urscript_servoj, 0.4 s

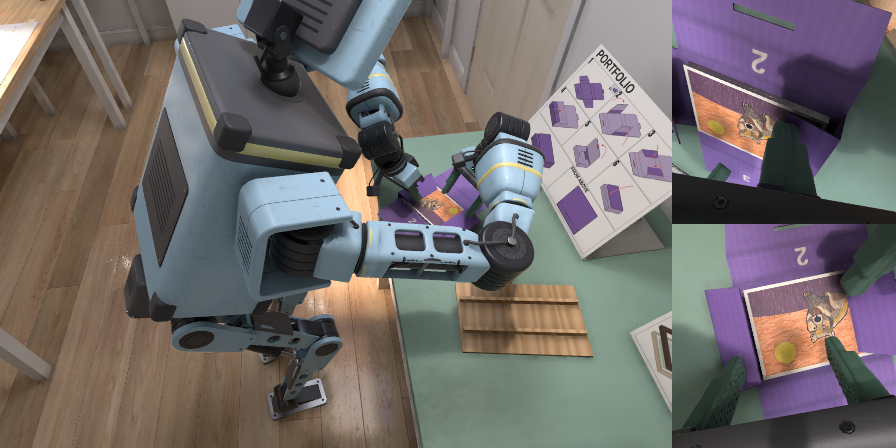R joints 106 25 -77 85 95 -102 48, 492 -105 50, -36 7 -93, -20 97 15, 71. L joints 118 12 -105 121 51 -79 130, 418 -33 29, 42 -17 -89, -19 94 -27, 0. Torso joints 328. Base. Camera -14 -711 918, 19 60 -78, 92 -38 -6
servoj([1.8463, 0.4346, -1.3407, 1.4911, 1.6564, -1.7723, 0.8341]) # right
rq_move(90) # right
servoj([2.0666, 0.2158, -1.8270, 2.1093, 0.8923, -1.3794, 2.2652]) # left
rq_move(255) # left
set_torso([0.328])
set_base([0.000, 0.000, 0.0000])

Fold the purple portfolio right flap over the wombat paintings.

servoj([1.8462, 0.4765, -1.3454, 1.5041, 1.6663, -1.7465, 0.7967]) # right
rq_move(101) # right
servoj([2.0580, 0.2127, -1.8364, 2.0990, 0.8891, -1.3738, 2.2620]) # left
